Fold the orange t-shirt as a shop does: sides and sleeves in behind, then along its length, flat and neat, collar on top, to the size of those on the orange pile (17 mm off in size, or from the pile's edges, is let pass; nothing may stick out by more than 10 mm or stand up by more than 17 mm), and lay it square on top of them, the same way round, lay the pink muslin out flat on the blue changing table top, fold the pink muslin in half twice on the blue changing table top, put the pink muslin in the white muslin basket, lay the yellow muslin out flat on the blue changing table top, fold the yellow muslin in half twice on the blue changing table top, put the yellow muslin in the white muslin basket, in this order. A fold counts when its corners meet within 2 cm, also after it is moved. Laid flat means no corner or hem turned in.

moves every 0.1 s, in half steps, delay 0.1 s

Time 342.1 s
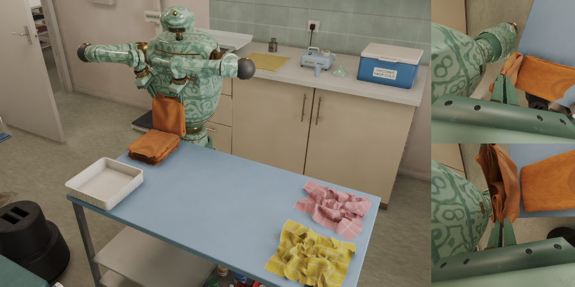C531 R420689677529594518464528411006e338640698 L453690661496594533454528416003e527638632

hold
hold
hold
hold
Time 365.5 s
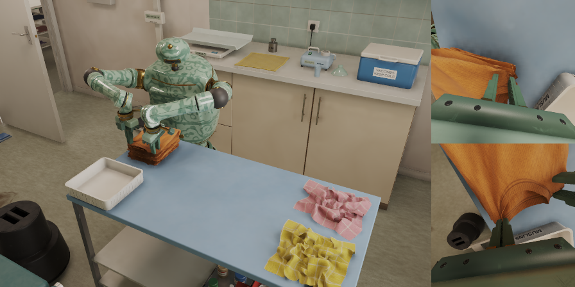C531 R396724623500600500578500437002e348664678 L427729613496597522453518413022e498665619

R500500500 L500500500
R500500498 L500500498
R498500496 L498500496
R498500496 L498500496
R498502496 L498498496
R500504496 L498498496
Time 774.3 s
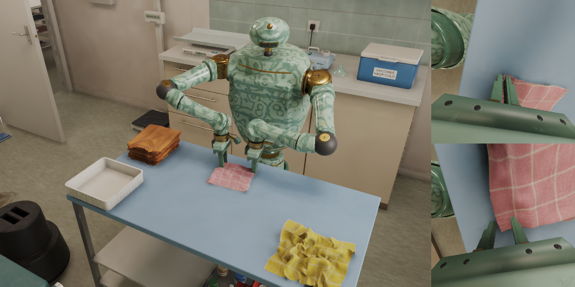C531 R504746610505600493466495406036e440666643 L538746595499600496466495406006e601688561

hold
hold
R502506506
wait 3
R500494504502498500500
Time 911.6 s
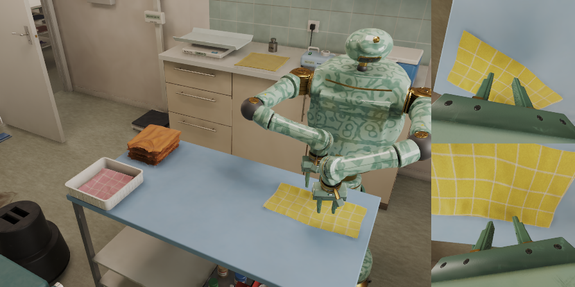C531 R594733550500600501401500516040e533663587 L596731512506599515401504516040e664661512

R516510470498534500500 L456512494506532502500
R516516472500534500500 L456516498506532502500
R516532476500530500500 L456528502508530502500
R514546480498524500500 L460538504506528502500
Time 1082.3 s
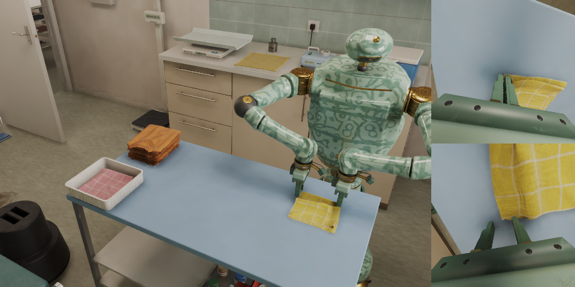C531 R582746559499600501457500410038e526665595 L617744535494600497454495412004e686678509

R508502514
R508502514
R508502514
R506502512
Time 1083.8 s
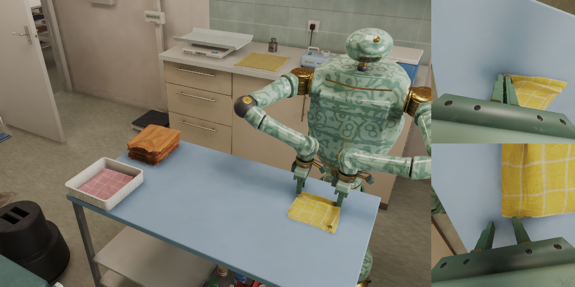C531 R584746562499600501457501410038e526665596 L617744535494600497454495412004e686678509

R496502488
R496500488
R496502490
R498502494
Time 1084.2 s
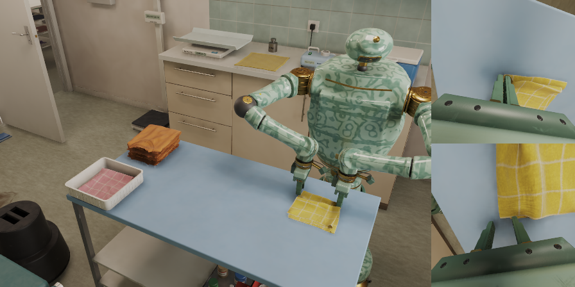C531 R583746560499600502457501410038e526665595 L617744535494600497454495412004e686678509

hold
hold
hold
R500498500
R500496500
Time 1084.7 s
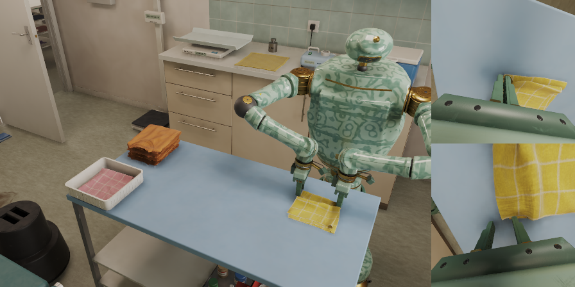C531 R583746559499600501457501410038e526665595 L617744535494600497454495412004e686678509

R498492500
R496488502
R494484502
R492488500
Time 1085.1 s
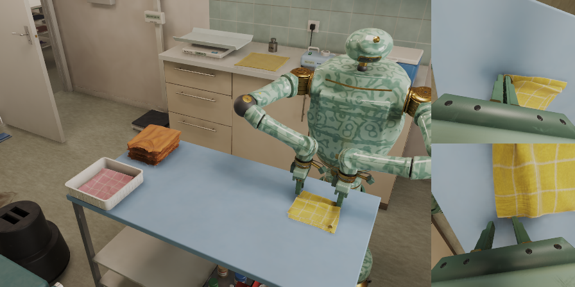C531 R582744559499600502457501410038e526664596 L617744535494600497454495412004e686678509

R492496498
R496506498502502500500
R500512498
R500510498500500500500
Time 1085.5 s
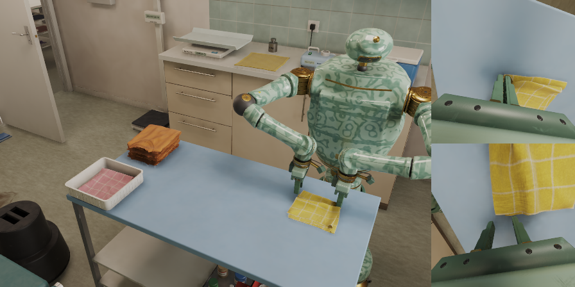C531 R581744559499600502457502410038e525663596 L616744535494600497454495412004e686678509

R500506500
R500502500
hold
hold
hold
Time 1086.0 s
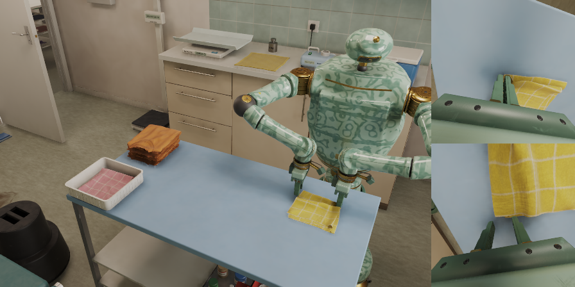C531 R581745559499600502457501410038e525664596 L617744535494600497454495412004e686678509

R500502500
R502504500
R502504500500498500500
hold
hold
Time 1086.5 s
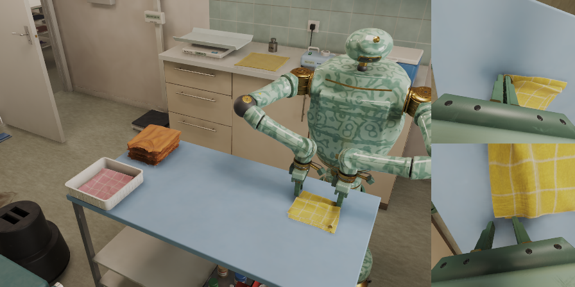C531 R581746559499600502458501409038e526664596 L617744535494600497454495412004e686678509

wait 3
R500502500
hold
R500502500
R500504502
R500502502
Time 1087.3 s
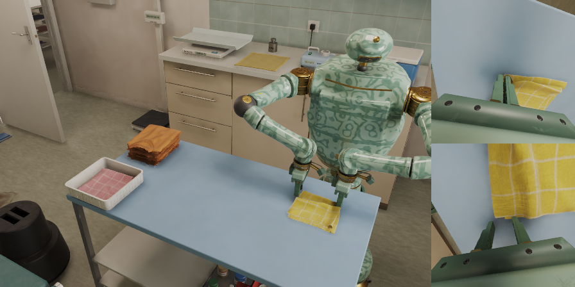C531 R581746559499600502458501409038e526664596 L617744535494600497454495412004e686678509

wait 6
R502502502502502500500
R502502504
R504502506
R504502508
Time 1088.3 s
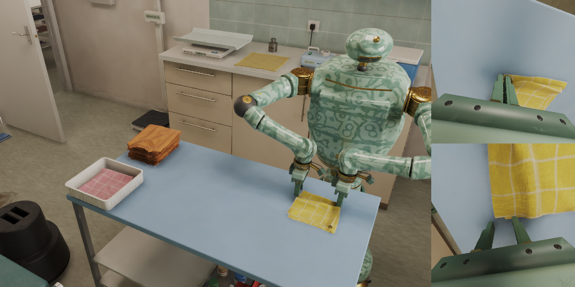C531 R581746559499600502457501410038e526665596 L617744535494600497454495412004e686678509

R506502510
R506502510
R506502510
R504502510
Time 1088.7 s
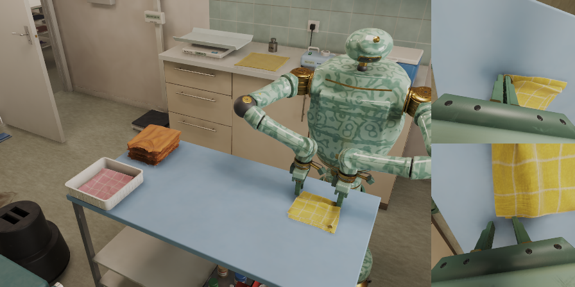C531 R582746560499600502457501410038e526665596 L617744535494600497454495412004e686678509

R504502510
R504502508
R504502508
hold
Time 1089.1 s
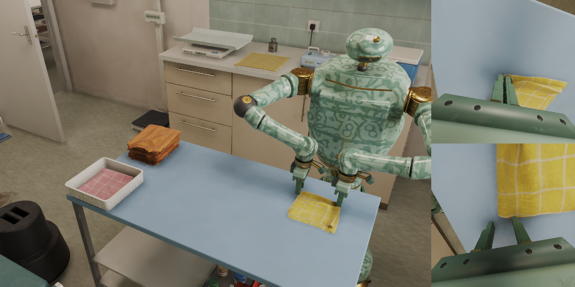C531 R583746562499600502457501410038e526665596 L617744535494600497454495412004e686678509

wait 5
R502502504
hold
R504502506
R504502508
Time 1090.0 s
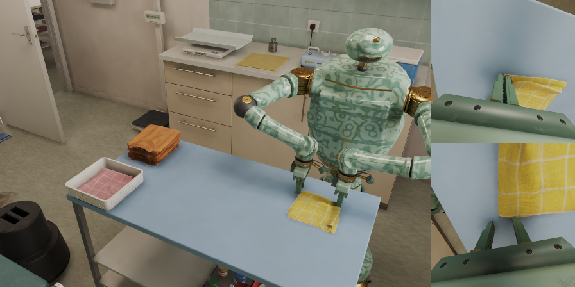C531 R583746562499600502457501410038e525665596 L617744535494600497454495412004e686678509

R504502508
R504502506
R504502506
R504502506
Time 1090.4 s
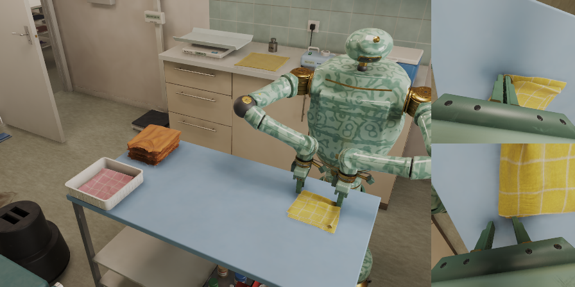C531 R584746563499600502457501410038e525665596 L617744535494600497454495412004e686678509

hold
hold
hold
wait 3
R498494502500500500505
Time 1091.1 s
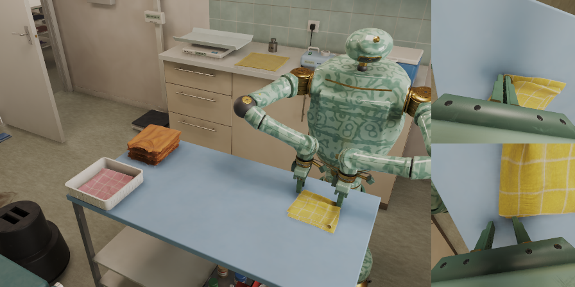C531 R584746564499600502457501410038e525665596 L617744535494600497454495412004e686678509

R498486504500498498515
R502482500496502496500
R508482496492506494506
R512488492
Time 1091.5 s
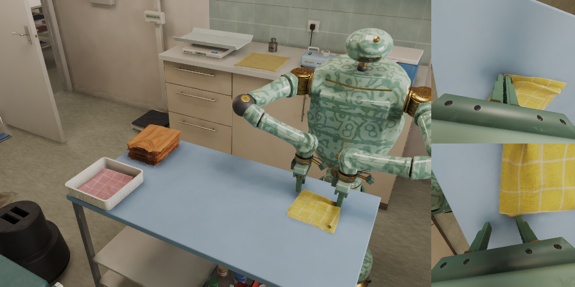C531 R584743564501600500456500410059e524664598 L616744535494600497454495412004e686678509

R516496490498502498503
R516504490
R514508492
R508514496
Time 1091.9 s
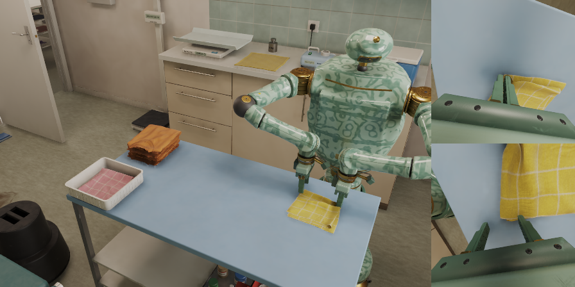C531 R587743562502600498455499411062e525665597 L617744535494600497454495412004e686678509

R502516498
R500512500
hold
hold
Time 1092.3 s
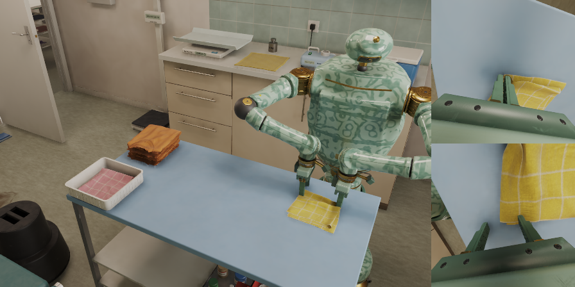C531 R588745561502600498455499411062e526667596 L616744535494600497454495412004e686678509

hold
hold
R500500500
hold
R500502500
hold
R502502500
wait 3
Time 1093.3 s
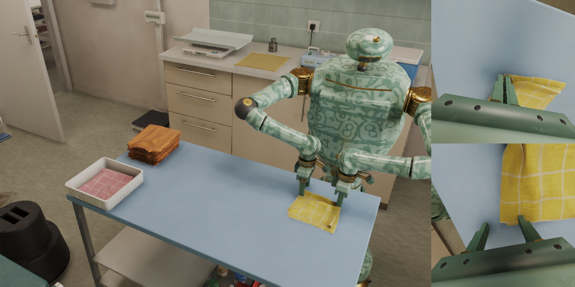C531 R588746561502600498454499411062e526667595 L617744535494600497454495412004e686678509

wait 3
R500502500
R498502500500500500500
R498500498
R498500494
R496502492
R496502492
R496500492
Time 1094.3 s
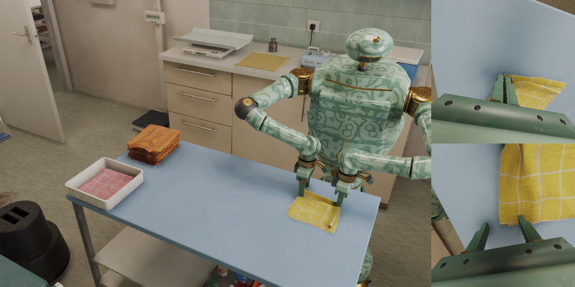C531 R587746560502600498454499411062e526667595 L617744535494600497454495412004e686678509

R496500492
R496500492
R496502494
R496500496
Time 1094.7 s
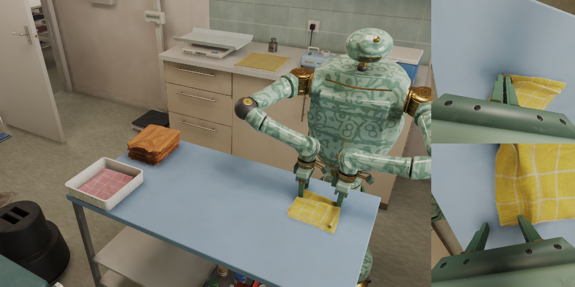C531 R586746559502600498454499411062e526667595 L617744535494600497454495412004e686678509

R498500498
hold
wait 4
R500502498
R498502498498500500500
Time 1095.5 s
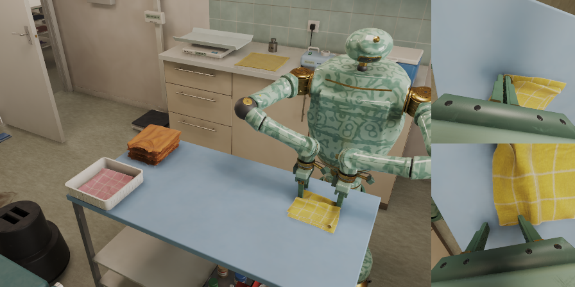C531 R586746558502600498454499411062e526666595 L617744535494600497454495412004e686678509

R498500498
R498500498
hold
R500502498
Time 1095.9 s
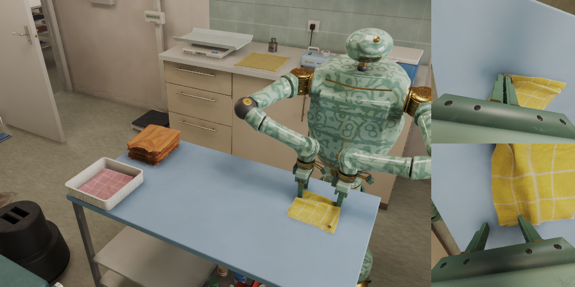C531 R586746558502600497454498411062e526666595 L617744535494600497454495412004e686678509

hold
hold
hold
hold
R500504500
hold
R500504500
R500506500
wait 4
R500504500500502500497
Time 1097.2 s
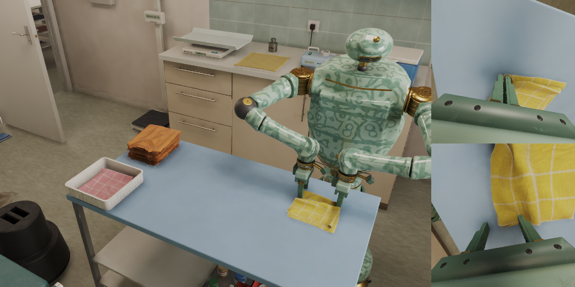C531 R586746557502600496454497411062e526667595 L617744535494600497454495412004e686678509

hold
R500506500502500498500
R498506498
R498506496502500498495
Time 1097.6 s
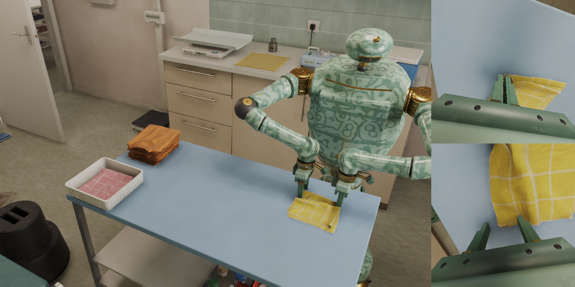C531 R586746557502600496454497411059e526667595 L617744535494600497454495412004e686678509

R498506496
R498506498
R498506496500500500500
R498506496500500500495
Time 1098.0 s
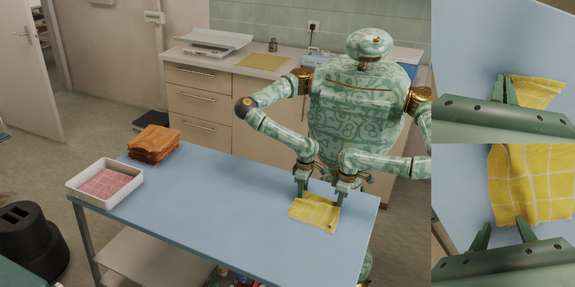C531 R585746556502600496454497411053e526667596 L617744535494600497454495412004e686678509

R498506498
R498506500502500500497
R498506498
R498506498502500500497
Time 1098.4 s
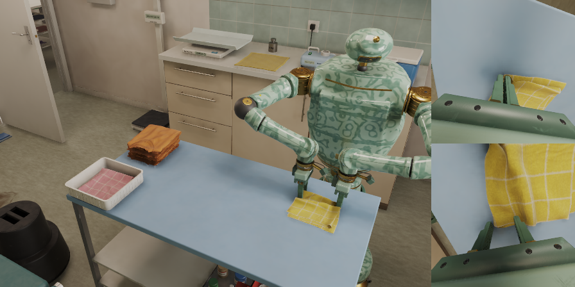C531 R585746555502600495454496411045e526667595 L617744535494600497454495412004e686678509

hold
R498506500502500500497
R498506498
R498506498500500500497
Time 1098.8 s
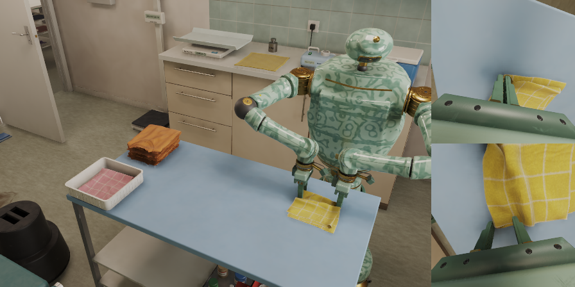C531 R584746555502600495454496412039e526666595 L617744535494600497454495412004e686678509

hold
R498506500502500500497
R498506498
hold
